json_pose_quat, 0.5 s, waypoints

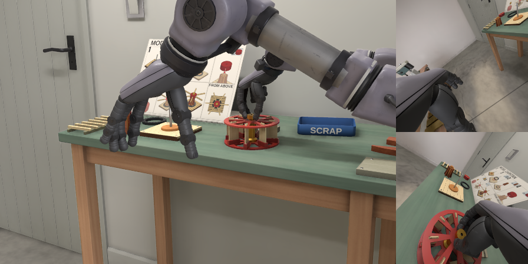R 502 -356 899, 0 1 -100, 88 -47 -1, 18, tips 15 30 124, 22 63 125, 5 64 125, -12 43 56, -28 41 51. L 455 264 989, 0 0 -100, -99 15 0, 96, tips 15 12 123, 26 -106 124, 5 -106 125, -16 -106 122, -40 -102 103. Base. Camera 121 875 1190, 39 -89 -25, -92 -39 -3
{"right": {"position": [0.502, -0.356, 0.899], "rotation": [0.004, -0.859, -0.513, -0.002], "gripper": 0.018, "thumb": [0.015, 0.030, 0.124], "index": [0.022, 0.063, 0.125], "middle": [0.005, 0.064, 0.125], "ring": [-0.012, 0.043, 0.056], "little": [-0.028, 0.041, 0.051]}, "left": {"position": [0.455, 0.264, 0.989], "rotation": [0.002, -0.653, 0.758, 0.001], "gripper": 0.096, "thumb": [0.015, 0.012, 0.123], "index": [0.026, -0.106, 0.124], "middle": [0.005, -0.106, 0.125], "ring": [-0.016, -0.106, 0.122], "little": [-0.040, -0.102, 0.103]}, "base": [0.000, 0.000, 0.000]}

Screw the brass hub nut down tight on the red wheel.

{"right": {"position": [0.504, -0.357, 0.899], "rotation": [0.003, -1.000, 0.014, 0.002], "gripper": 0.003, "thumb": [0.016, 0.040, 0.121], "index": [0.022, 0.058, 0.123], "middle": [0.005, 0.058, 0.123], "ring": [-0.012, 0.042, 0.056]}, "left": {"position": [0.456, 0.264, 0.989], "rotation": [0.002, -0.652, 0.758, 0.000]}}
